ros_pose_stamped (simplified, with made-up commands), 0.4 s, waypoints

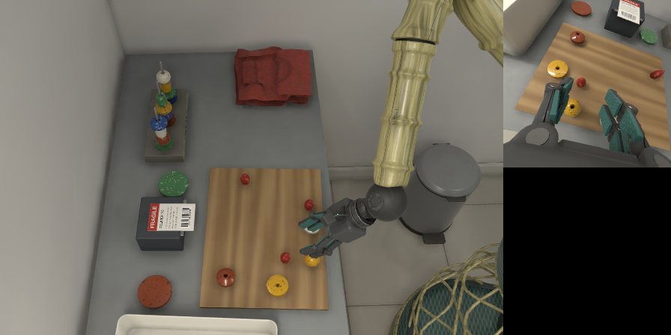R 652 47 103, 60 10 -79, 18 -98 1, 57. Base. Camera 688 596 1234, 10 -54 -84, -98 -18 -1
pose: {position: {x: 0.6518, y: 0.0472, z: 0.1033}, orientation: {x: -0.942, y: -0.086, z: -0.322, w: 0.026}}
gripper: {position: 0.0575}
base: {forward: 0.0000, left: 0.0000, turn_left: 0.000}

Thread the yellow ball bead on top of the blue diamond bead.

pose: {position: {x: 0.6289, y: 0.0615, z: 0.0960}, orientation: {x: -0.943, y: -0.086, z: -0.321, w: 0.027}}
base: {forward: 0.0005, left: 0.0000, turn_left: 0.000}
